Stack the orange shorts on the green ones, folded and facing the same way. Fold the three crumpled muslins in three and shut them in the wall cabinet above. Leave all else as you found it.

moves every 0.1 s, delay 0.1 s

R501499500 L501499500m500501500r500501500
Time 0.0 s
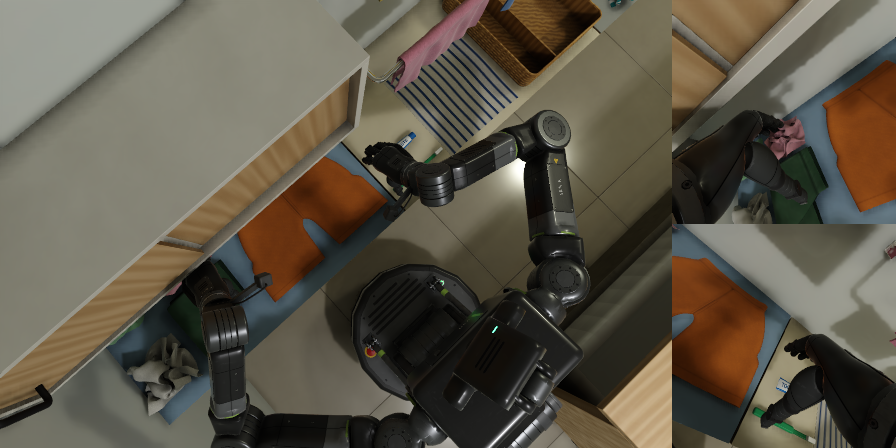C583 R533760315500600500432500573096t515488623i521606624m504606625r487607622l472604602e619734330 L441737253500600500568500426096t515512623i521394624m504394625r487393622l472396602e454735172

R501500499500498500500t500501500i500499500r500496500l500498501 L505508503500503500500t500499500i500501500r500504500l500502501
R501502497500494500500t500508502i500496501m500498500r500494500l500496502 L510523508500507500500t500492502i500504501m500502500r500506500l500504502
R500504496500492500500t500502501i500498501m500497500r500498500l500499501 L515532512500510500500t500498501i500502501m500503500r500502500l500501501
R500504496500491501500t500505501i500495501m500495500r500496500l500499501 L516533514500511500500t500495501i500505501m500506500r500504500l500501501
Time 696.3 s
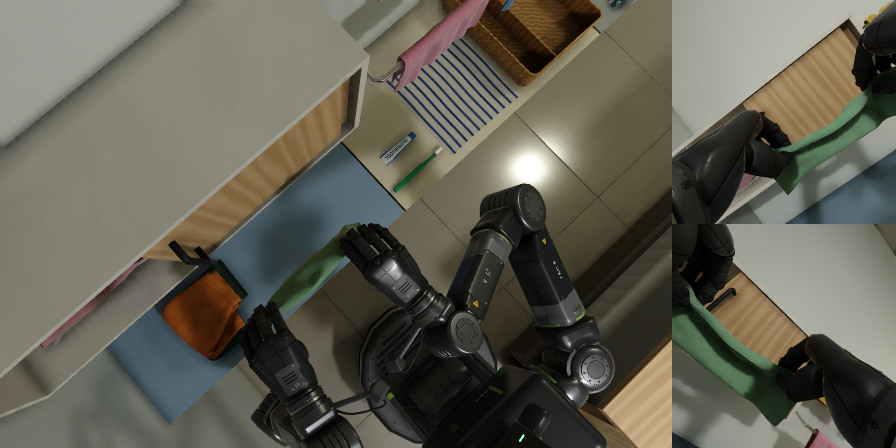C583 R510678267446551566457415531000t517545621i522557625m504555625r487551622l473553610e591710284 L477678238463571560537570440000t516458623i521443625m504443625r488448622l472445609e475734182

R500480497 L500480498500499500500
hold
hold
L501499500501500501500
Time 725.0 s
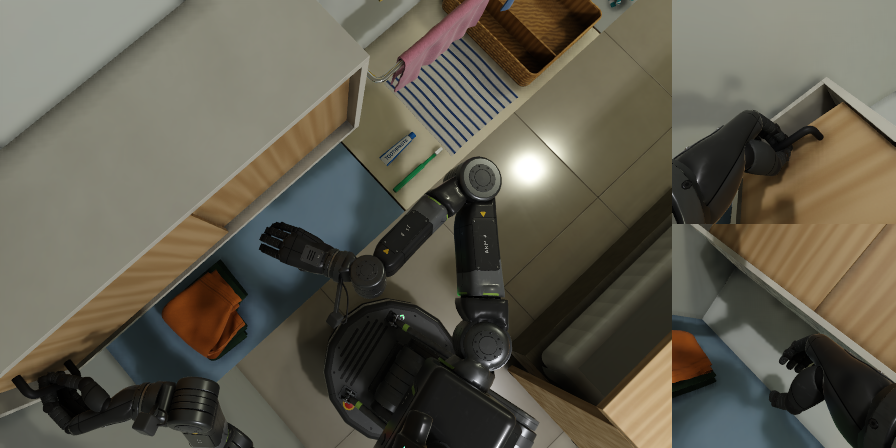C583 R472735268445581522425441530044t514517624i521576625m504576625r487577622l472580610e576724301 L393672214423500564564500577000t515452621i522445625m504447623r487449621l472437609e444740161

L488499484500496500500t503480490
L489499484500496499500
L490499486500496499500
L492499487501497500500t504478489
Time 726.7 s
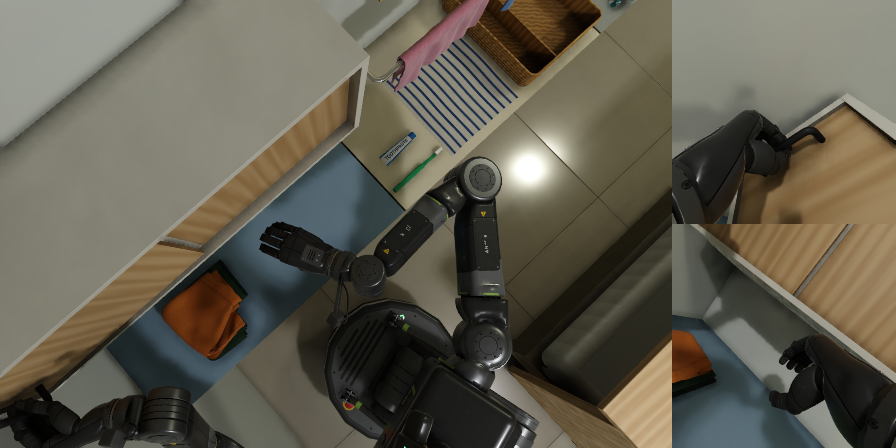C583 R472735268445581522425441530044t514517624i521576625m504576625r487577622l472580610e576724301 L382672204416500555555500584000t514453622i519446625m504448623r488449621l472437609e442739157

Lt503483492i500511496m500503499r500502499
Lt500494498i498504499m500501500r500500499
Lt499500500i497499500m500499500r500499500l500499500
Lt499501500i498498500m500498500r500498500l500498500
L501499497500500500500t500500499r500498501
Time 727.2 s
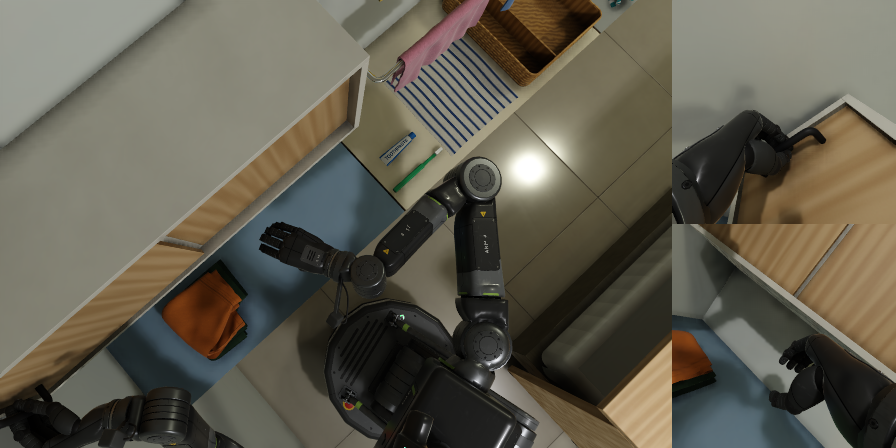C583 R472735268445581522425441530044t514517624i521576625m504576625r487577622l472580610e576724301 L382673204416500554554499584000t515455623i521446625m504448624r488449621l472438609e442739157

Li499500500l500501500
Li499500500m500498500r500498500l500501500
Lt500500499i500498500m500497500r500497500l500499500
Lm500497500r500497500l499500500
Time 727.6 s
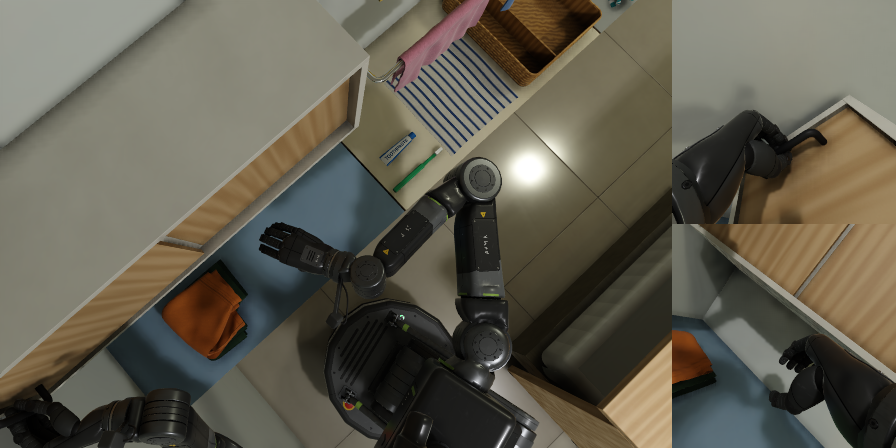C583 R471735268445581522425441530044t514517624i521576625m504576625r487577622l472580610e576724301 L382673203416500554554499584000t514458623i519444625m504446624r488446621l472437609e442739156

Lt500500499l500501500
Ll500501500
Lt500499499
Lt500502499i500498499m500498500r500497500l500498500
Lt500508501i500496500m500495501r500493500l500497500e498498497
L502499499t500510502i501495500m500495501
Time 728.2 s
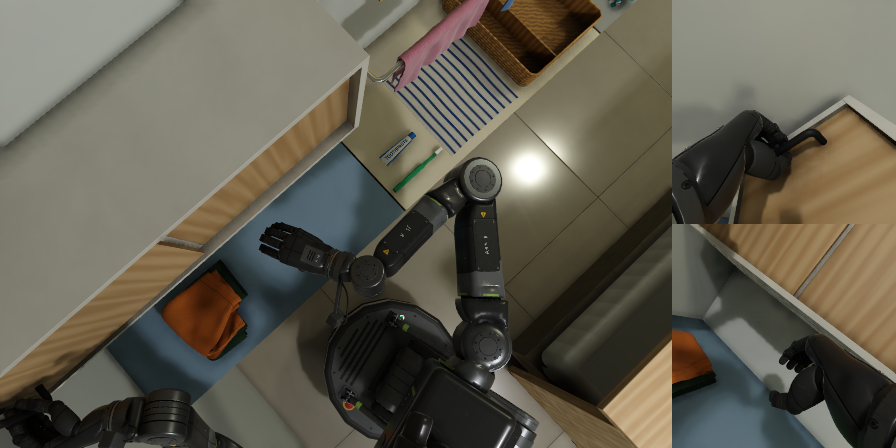C583 R472735268445581522425441530044t514517624i521576625m504576625r487577622l472580610e576724301 L382673203416500554554499584001t514459622i520442625m504443624r488444622l472437609e442739157

Lt500508503m500496501r500496500
L501499499t500506502i501496501m500496501r500496500l500497500
Lt501505501i500496501m500496501r500496500l500497500
Li500497500
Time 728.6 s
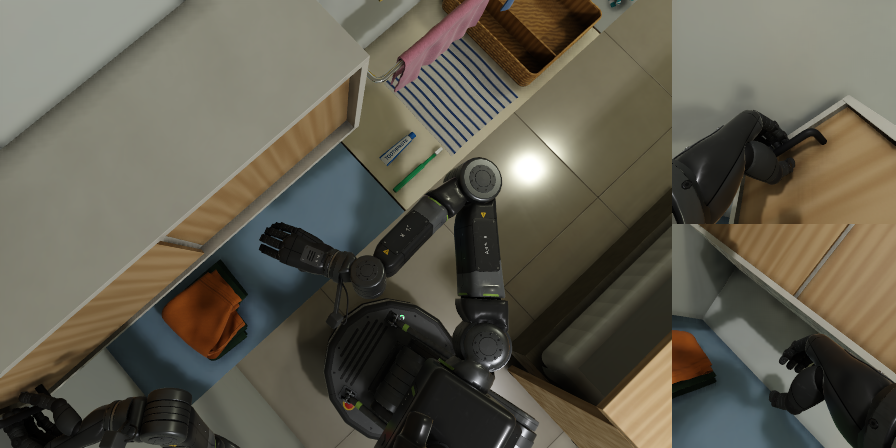C583 R472735268445581522425441530044t514517624i521576625m504576625r487577622l472580610e576724301 L382673204416500554554499584018t514469624i521437625m504437625r488436622l472434609e442738156

L501499499
Lt500502500i500499500m500498500r500499500l500498500
Lt500503500i500497500m500496500r500497500l500497500
Lt500503500m500497500
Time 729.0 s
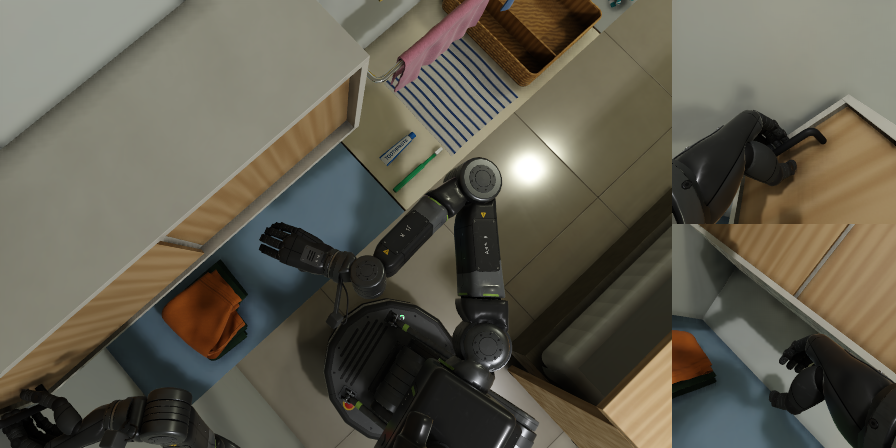C583 R472735268445581522425441530044t514517624i521576625m504576625r487577622l472580610e576724301 L382673204416500554554499584024t515472624i521434625m504434626r488433622l472432609e442738156

Ll500498500
Lt500502500i500498500m500498500r500498500l500498500e499498497
L501499499t500504500i500497500m500497500r500497500l500496500
Lt500503500l500497500
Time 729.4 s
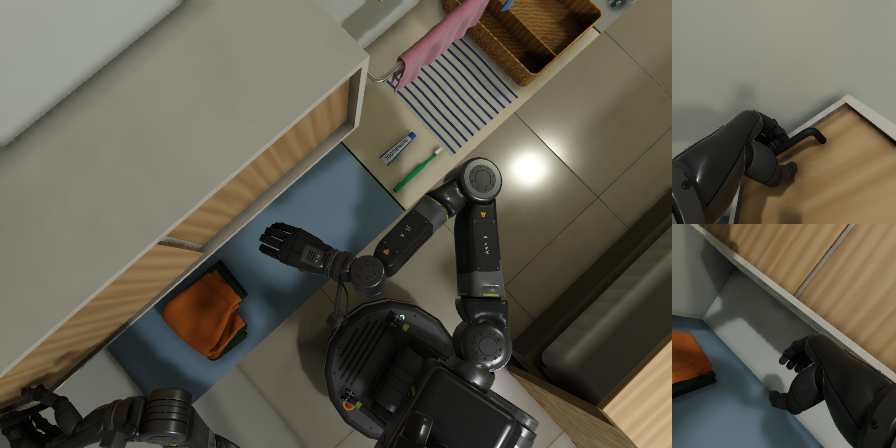C583 R472735268445581522425441530044t514517624i521576625m504576625r487577622l472580610e576724301 L382673204416500554554499584030t515476624i521431625m504430626r488430622l472428609e441738156

hold
Rt501497500i500502500m500502500r500502500l500502500 L502499498t500502500i500498500m500499500r500498500l500499500
Rt501496500i500503500m500503500r500503500l500503500 L508499494t500501500m500499500r500499500
Rt500498500i500502500r500502500l500501499 L515499489t500502500i500498500m500498500r500498500l500498500
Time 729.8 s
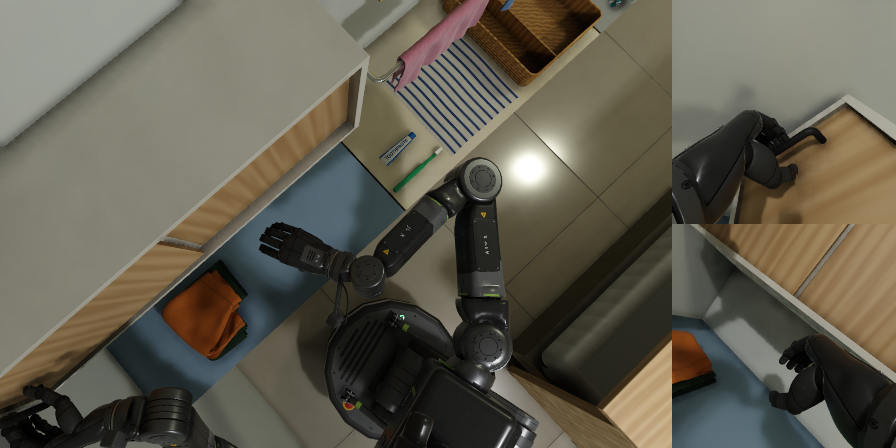C583 R472735268445581522425441530045t515517624i521577625m504577625r487578622l472580610e576724301 L382673204416500554554499584036t515479624i521428625m504428626r488427622l472425609e441738155

Rt500495500i500505500m500505500r500504500l500504499 L517499487r500499500l500499500
Rt500498500i500502500m500502500r500502500l500502500 L516499488t500503500i500498500m500497500r500498500l500498500
Rt500494500i500506500m500506500r500506500l501504501 L515499490i500498500r500498500l500498500
Rt500498500i500502500m500502500r500502500l501502500 L514499492499501499500t500502500i500498500m500498500r500498500l500497500
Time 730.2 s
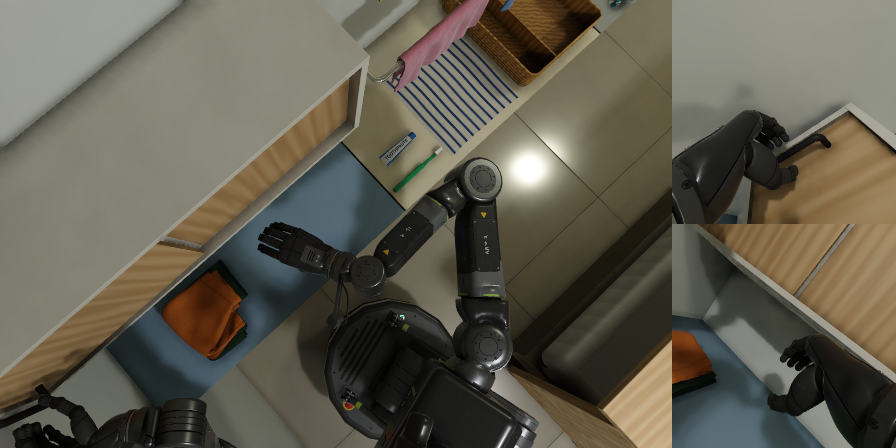C583 R472735268445581522425441530054t515512625i521581625m504582625r487582622l472584609e576724301 L389673199416500554554499584040t515481624i521426625m504425626r488425622l472423609e441740154

Rt500494500i500506500m500506500r500506500l501505499 L512500493499502498500t500504500i500496500m500497500r500496500l500496500e498500496
Rt500498500i500502500m500502500r500502500l500503499 L512501494498503498500t500502500i500498500r500498500l500498500
Rt500494500i500506500m500506500r500506500l499506499 L512501494498503498500t500505500i500495500m500495500r500495500l500496500
Rt500497500i500502500m500502500r500502500l500502500 L511502495499503498500t500502500i500498500m500498500r500498500l500498500
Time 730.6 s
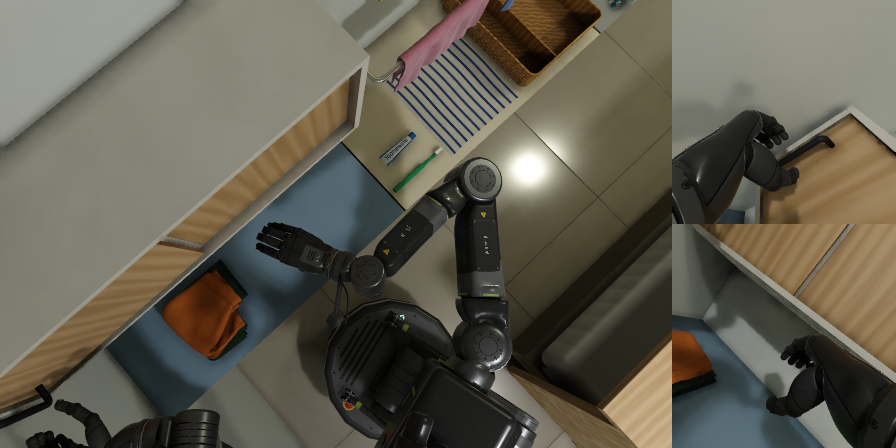C583 R472735268445581522425441530064t515507625i521587625m504587626r487587622l473589609e576724301 L394673197418503557557500582047t515484624i521422625m504422626r487422622l472419609e441740153

Rt500494500i500506500m500506500r500506500l500505498 L511503496499503497500t500507500i500494500m500494500r500494500l501496500
Rt500497500i500503500m500503500r500503500l500502499 L511504497498503497500t501502500i500498500m500498500r500498500l500498500
Rt500494500i500506500m500506500r500506500l500505498 L511504497498503498500t501507500i500494500m500494500r500494500l500493500
Rt500496500i500503500m501503500r500503500l499505498 L510504497498503498500t500502500i500498500m500498500r500498500l500497500
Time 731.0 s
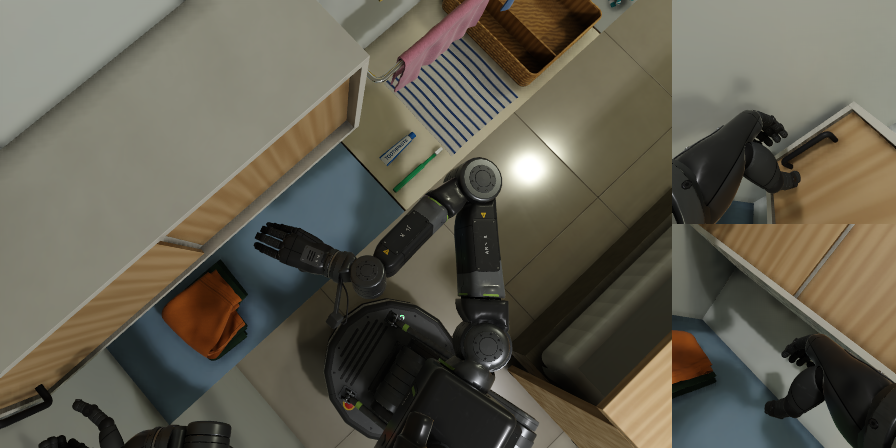C583 R472735268445581522425441530075t515502625i521592626m503592626r487593622l473592608e576724301 L399675196420507560560499580058t515489624i521417625m504417626r487417622l473415609e441741153

Rt500495500i500505500m501505500r500505500l499506497 L510504497498503497500t500507500i500493500m500494500r500493500l500495499
L511504498498503497500t500502500i500498500m500498500r500498500l500499500
Rt500497500i499503500m500504500r500504500l500503498 L511505499498503497500t500507500i500494500m500493500r500493500l499493498
Rt500497500i499503500m500504500r500503500l501501500 L511505499497504497500t500502500i500498500m500498500r500498500l500497499
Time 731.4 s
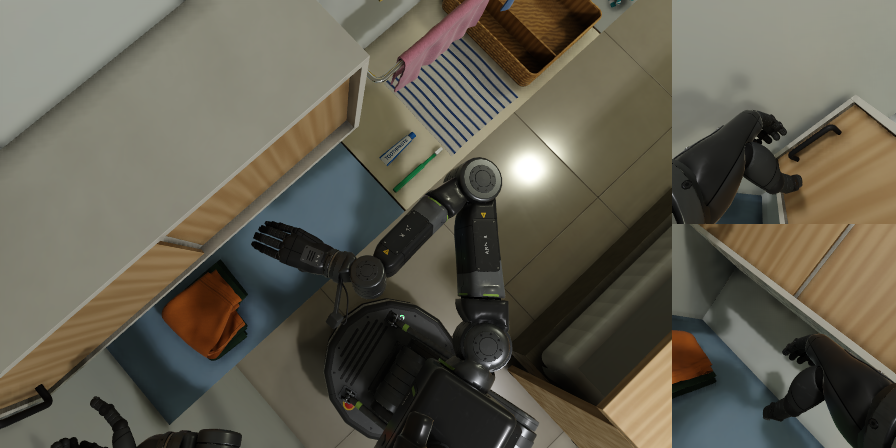C583 R472735268445581522425441530085t515497625i522597626m504597626r487597622l472597606e576724301 L403677195423511563563500577067t515494624i521412625m504412626r487411622l473411609e441742153

Rt500497500r500503500 L510506499497504497500t500507500i500493500m500493500r500493500l500494498e499500498
Rt500497500i500503500m500503500r500503500l500501500 L511507499497504497500t500503500i500497500m500497500r500497500l500497499e500501499
Rl499503498 L511507499498503497500t500507500i500493500m500493500r500493500l500494497e505506508
Rt500497499i500503499m500503499r500503500l499504498 L511507501498504497500t500503500i500497500m500497500r500497500l500496498e512513520
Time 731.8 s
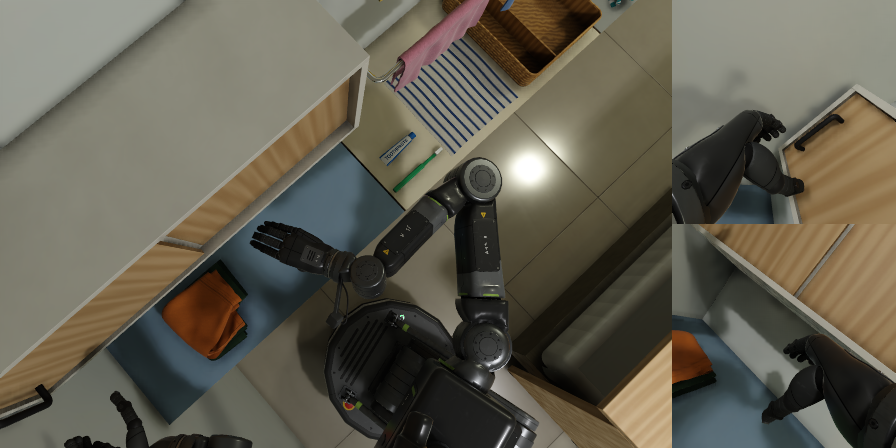C583 R472735268445581522425441530095t515492624i521602625m504602626r487602622l473599605e576724301 L408681196428518567568500573081t515501624i521405626m504405626r487405622l473405607e441743153

L511509502497504497500t500507499i500496500m500492499r500493500l499493497e517516527
Rm500502500r500502500l500504498 L511510502497504497500t500503500i500497500m500496499r500497500l499495498e519516527
Rt501498499i500502499m500502500r500502500 L511510502497503497500t500507499i500493499m500493500r500493500l499494497e520514525
L510509502497503497500l500495497e518511522
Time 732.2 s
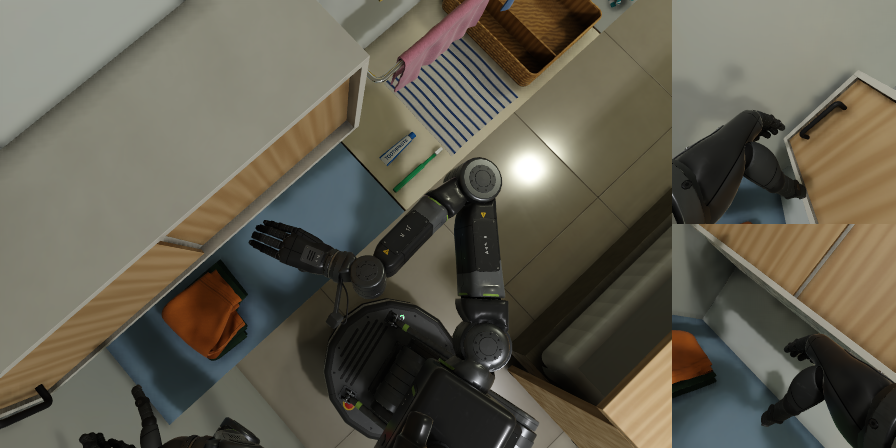C583 R472735268445581522425441530096t514489623i521604624m504605625r487605622l472603603e576724301 L413685197433524570572500569094t515508624i521400626m504398625r487398622l472400605e448748162

Ri500501500 L506506501l500497498e512507513
Rt500499500
hold
hold
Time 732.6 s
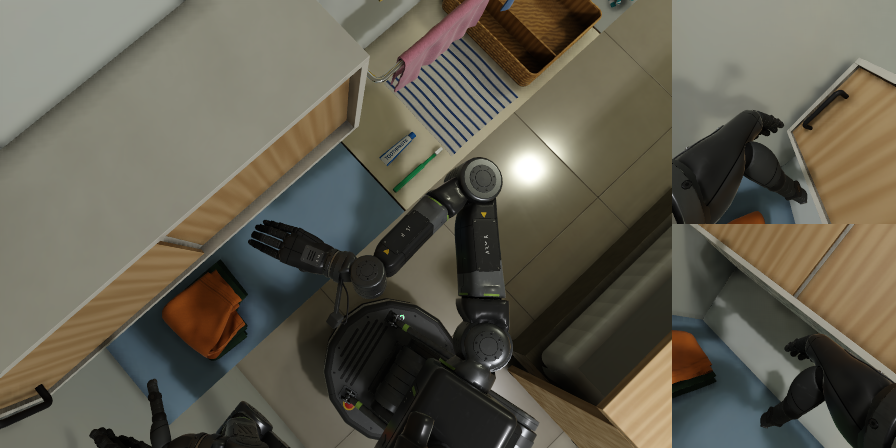C583 R472735268445581522425441530096t515488623i521606624m504606625r487607622l472604602e576724301 L416688198435527571574500567096t515512623i521395624m504394626r487393622l473398604e453751168

hold
hold
hold
hold
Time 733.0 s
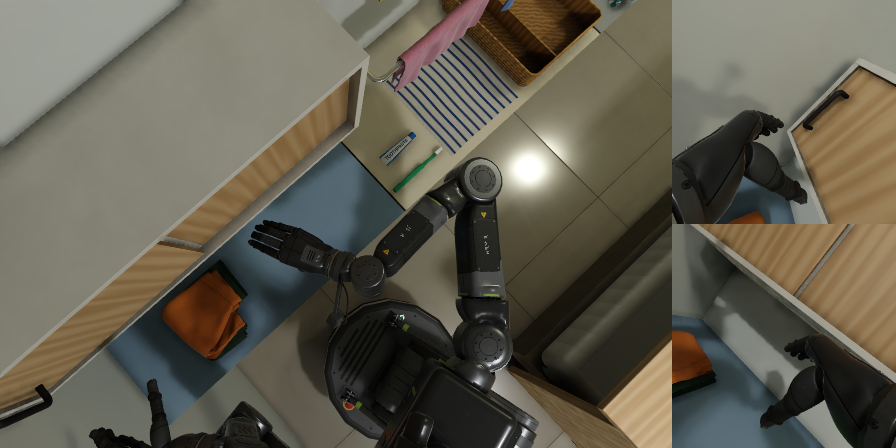C583 R472735268445581522425441530096t515487623i521606624m504606625r487607622l472604602e576724301 L415688198435527571574500567096t515512623i521395624m504394626r487393622l473399604e453751168

L501499498
hold
hold
hold
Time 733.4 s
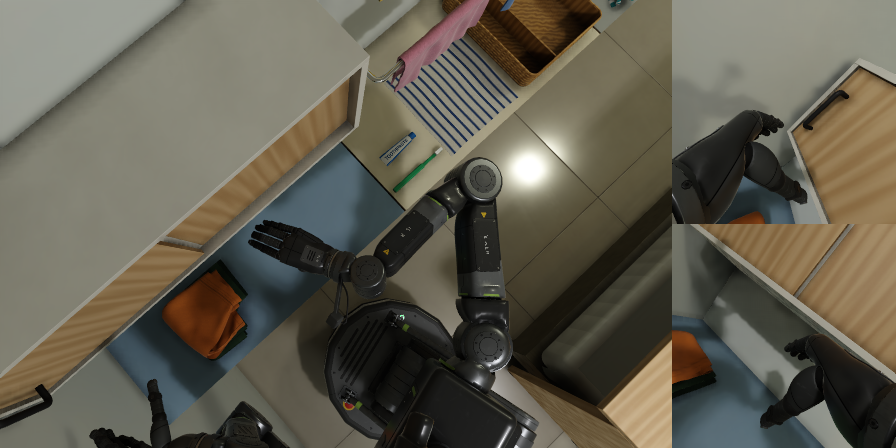C583 R472735268445581522425441530096t515487623i521606624m504606625r487607622l472604602e576724301 L416688198435527571574500567096t515512623i521395624m504394626r487393622l473399604e453751168

hold
hold
hold
hold
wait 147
done
